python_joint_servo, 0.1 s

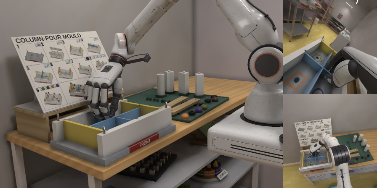R joints -5 30 100 29 74 -141, 567 200 86, -3 10 -99, -10 99 10, 11, tips 21 50 176, 29 84 178, 5 83 178, -18 82 173, -39 83 155. Torso joints 572. Base. Camera -218 1007 426, 60 -77 -23, -79 -61 -4
arm.servo_j([-0.080, 0.523, 1.754, 0.509, 1.291, -2.455])
arm.gripper.move(0.011)
arm.move_thumb(0.021, 0.050, 0.176)
arm.move_index(0.029, 0.084, 0.178)
arm.move_middle(0.005, 0.083, 0.178)
arm.move_ring(-0.018, 0.082, 0.173)
arm.move_little(-0.039, 0.083, 0.155)
torso.move(0.572)
base.move(0.000, 0.000, 0.000)

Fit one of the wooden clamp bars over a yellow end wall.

arm.servo_j([-0.080, 0.515, 1.752, 0.502, 1.300, -2.450])
arm.gripper.move(0.013)
arm.move_thumb(0.021, 0.050, 0.177)
arm.move_middle(0.006, 0.084, 0.178)
arm.move_ring(-0.018, 0.084, 0.173)
arm.move_little(-0.039, 0.087, 0.155)
